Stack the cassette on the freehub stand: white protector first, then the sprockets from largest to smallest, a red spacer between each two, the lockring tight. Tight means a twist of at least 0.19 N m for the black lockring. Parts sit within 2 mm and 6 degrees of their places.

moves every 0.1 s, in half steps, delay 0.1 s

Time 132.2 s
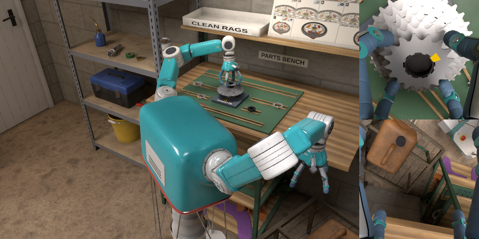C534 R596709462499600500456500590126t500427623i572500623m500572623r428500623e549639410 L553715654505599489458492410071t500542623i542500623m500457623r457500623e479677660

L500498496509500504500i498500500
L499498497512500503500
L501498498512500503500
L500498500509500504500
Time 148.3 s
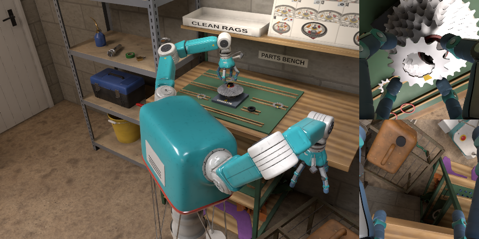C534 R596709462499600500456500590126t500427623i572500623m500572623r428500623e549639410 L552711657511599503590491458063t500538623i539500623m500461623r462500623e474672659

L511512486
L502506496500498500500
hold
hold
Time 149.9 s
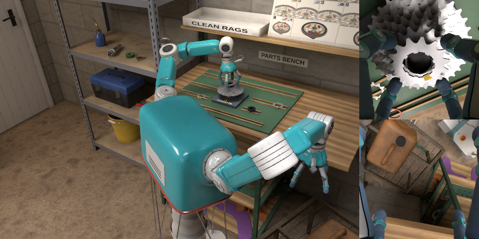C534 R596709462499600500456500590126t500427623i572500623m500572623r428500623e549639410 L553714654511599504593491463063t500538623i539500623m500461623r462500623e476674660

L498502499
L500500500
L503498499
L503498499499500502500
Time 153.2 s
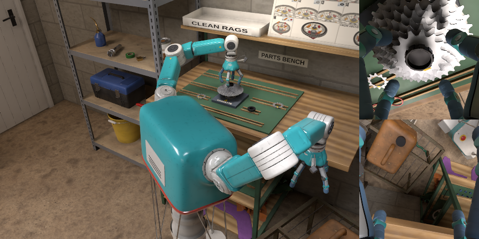C534 R596709462499600500456500590126t500427623i572500623m500572623r428500623e549639410 L553713654500600501593501464075t500544623i544500623m500456623r456500623e482674659

L475480497500492500500t500488500i488500500
L445482494500484500500t500494499i490500499m500510498r510500499
L418492490500476500500t500498500i498500500m500503500r502500500
L403504489500474500500t500494499i493500498m500508498r507500498
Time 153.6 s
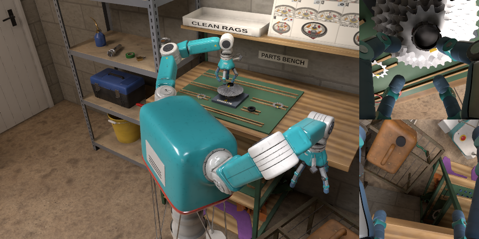C534 R596709462499600500456500590126t500427623i572500623m500572623r428500623e549639410 L545711653500600501596501472052t500533623i533500623m500468623r468500622e477672659

L403514489500476500500t500486496i482500494m500518494r518500494
L408532489500476500500t500498500i497500500m500503500r503500500
L411546491498476499500t500504501i505500502m500494502r495500502
L414552490498476499500
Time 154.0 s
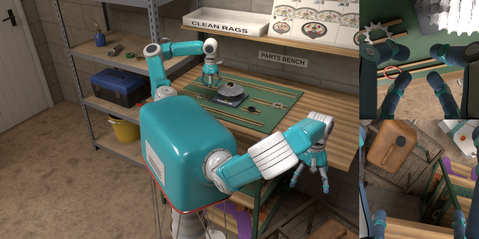C534 R596709462499600500456500590126t500427623i572500623m500572623r428500623e549639410 L524716651500600501600500490036t500526621i524500621m500477621r477500620e455671658

L414552490500476500500t500504501
L418552490500476500500
L425548491500478500500
L441536494500482500500e448496466
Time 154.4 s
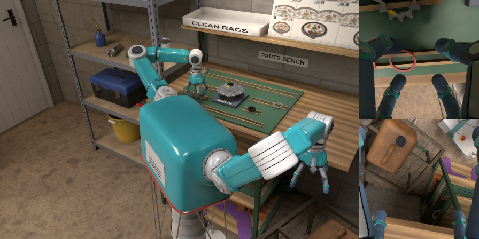C534 R596709462499600500456500590126t500427623i572500623m500572623r428500623e549639410 L506728649500600501600500508049t500532623i531500623m500469623r469500623e436669650

L460524496500488500500
L481510498500494500500
L494502499
hold
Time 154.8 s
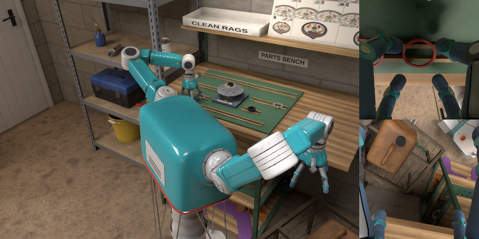C534 R596709462499600500456500590126t500427623i572500623m500572623r428500623e549639410 L499733648500600501599499516050t500532623i531500623m500468623r469500623e427668644

hold
hold
L500508500
L500520500
L501526498
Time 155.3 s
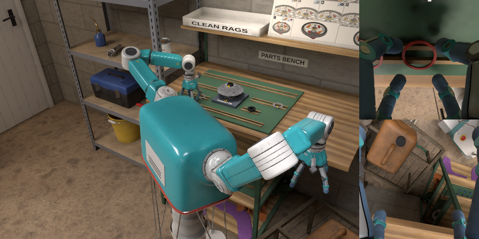C534 R596709462499600500456500590126t500427623i572500623m500572623r428500623e549639410 L499734648500600501599500516050t500532623i531500623m500468623r469500623e428668644

L501522498
L501512498
L498502499
hold
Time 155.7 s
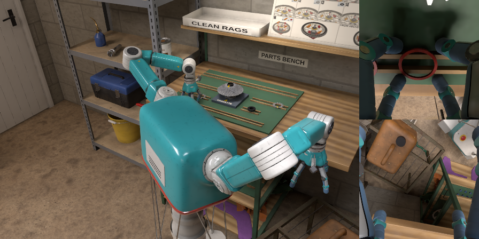C534 R596709462499600500456500590126t500427623i572500623m500572623r428500623e549639410 L500738648500600501599500516050t500532623i532500623m500468623r469500623e429668645

hold
L498496499t500496500i495500500m500505500r504500500
L500494500
L500494500t500496500r504500500
Lt500496500i495500500m500505500r504500500
Lt500496500i495500500m500505500r504500500
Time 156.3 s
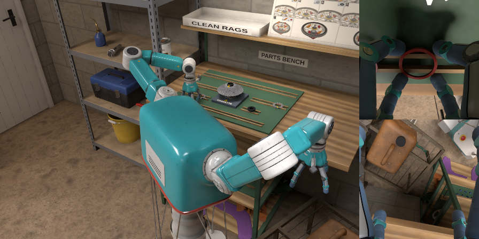C534 R596709462499600500456500590126t500427623i572500623m500572623r428500623e549639410 L500738648500600501599500516042t500528623i528500623m500473623r472500623e429668645

L500494500t500501500i501500500r504500500
L502480501t500498499i497500499m500502499r502500499
L509466500m500502499
L536456504i496500499
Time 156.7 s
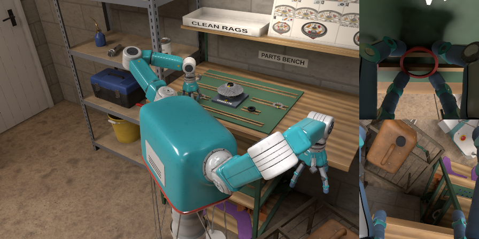C534 R596709462499600500456500590126t500427623i572500623m500572623r428500623e549639410 L500736648500600501599500516039t500527623i527500623m500475623r475500623e429668645

L565450509r501500500
L583448511
L591448510
L592448511i498500499
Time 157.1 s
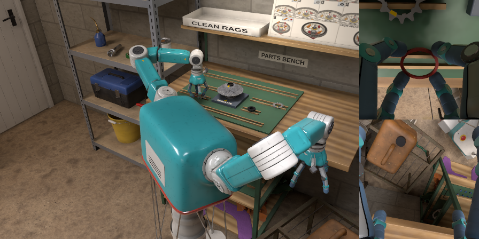C534 R596709462499600500456500590126t500427623i572500623m500572623r428500623e549639410 L512726650500600501599500516038t500527623i526500623m500475623r474500623e439670652

L592448511500500500500
L592450511e599502521
L592454511500500500500e599496512
L592470511
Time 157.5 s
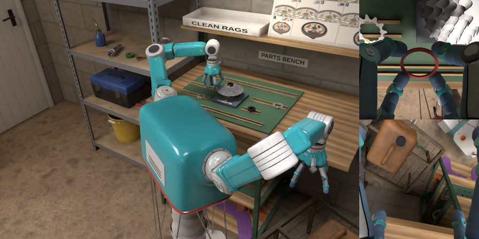C534 R596709462499600500456500590126t500427623i572500623m500572623r428500623e549639410 L532715652500600500599500516038t500527623i526500623m500475623r474500623e461672659

L590488512
L571500510
L547504505
L520504501
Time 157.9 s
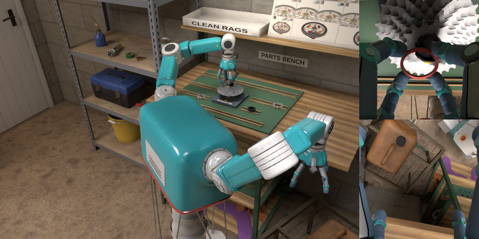C534 R596709462499600500456500590126t500427623i572500623m500572623r428500623e549639410 L551712654500600500599500516038t500527623i526500623m500475623r474500623e480673659

L504500500
hold
hold
L495504497498500499500
L492512498496500500500
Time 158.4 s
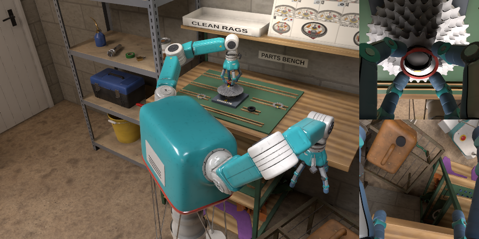C534 R596709462499600500456500590126t500427623i572500623m500572623r428500623e549639410 L554713654500600500599500516038t500527623i526500623m500475623r474500623e483673659

L494512499
L498508499
L498504499r503501499
hold
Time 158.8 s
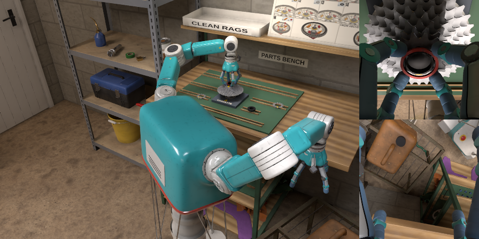C534 R596709462499600500456500590126t500427623i572500623m500572623r428500623e549639410 L553715654500600498599500516038t500527623i526500623m500475623r474500623e482674659

hold
hold
Lt500499500i499500500m500501500r501500500
L500496500t500501500i499500500m500501500r500500501
Lt500502500i502500500m500498500r498500500
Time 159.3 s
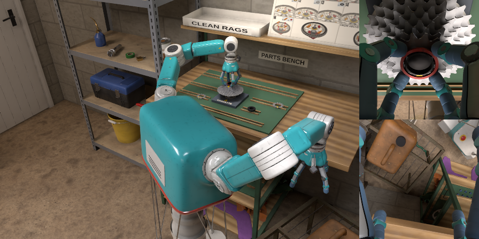C534 R596709462499600500456500590126t500427623i572500623m500572623r428500623e549639410 L553716654500600498599500516038t500527623i526500623m500475623r474500623e482674659

L498496499t500503500i503500500m500497500r497500500
L498492499t500504500i504500500m500496500r496500500
L498488499i504500500m500495500r496500500
L500484500
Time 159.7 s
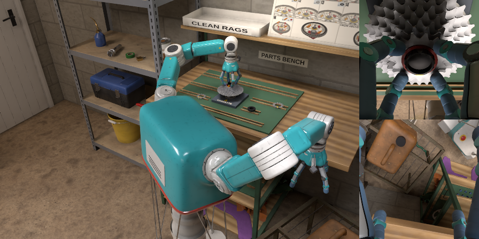C534 R596709462499600500456500590126t500427623i572500623m500572623r428500623e549639410 L553715654500600498599500516044t500530623i529500623m500472623r471500623e482674659

L500480500
hold
hold
hold
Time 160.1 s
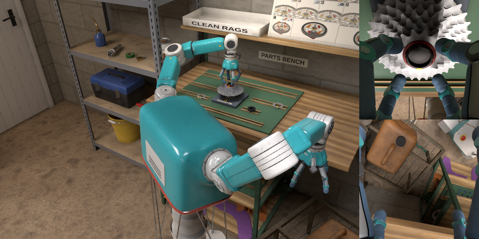C534 R596709462499600500456500590126t500427623i572500623m500572623r428500623e549639410 L553712654500600498599500516049t500532623i531500623m500469623r469500623e482673659

L498496499t500508500i508500500m500492500r492500500
L498494499
hold
L501494498
L512492494
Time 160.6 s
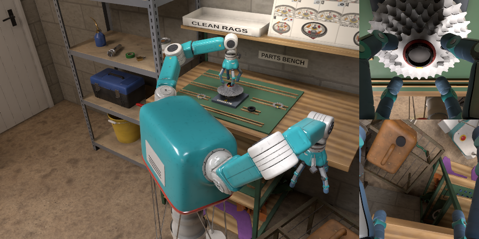C534 R596709462499600500456500590126t500427623i572500623m500572623r428500623e549639410 L553712654500600498599500516063t500539623i538500623m500462623r462500623e482673659

L526490488i501500500
L549494477
L570498469503500499500
L584506465
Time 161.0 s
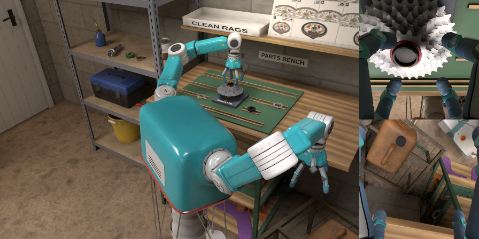C534 R596709462499600500456500590126t500427623i572500623m500572623r428500623e549639410 L559711651500600498599500516065t500539623i539500623m500461623r461500623e488673658

L584516463
L584528463
L582536464
L579540465503500499500
